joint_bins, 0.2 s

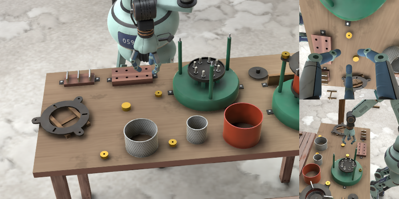R joints -24 19 113 -5 41 29, 393 178 153, 0 0 -100, 100 -3 0, 49, tips 0 -32 146, 28 16 146, -28 16 146. Torso joints 278. Base. Camera 1800 667 1289, -71 -25 -66, -29 96 -5

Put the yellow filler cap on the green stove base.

144 145 117 130 120 111 89 128 128 128 128 128 128 128 128 128 128 128 128 128
